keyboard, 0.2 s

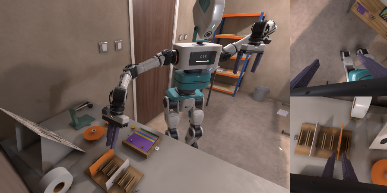R -173 527 477, -21 93 -31, -83 0 56, 20. L 655 273 864, 0 100 0, -98 0 -19, 128. Base. Camera 623, 0 47 88, 100 0 0

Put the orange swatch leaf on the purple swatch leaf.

R> a3 f14 s4
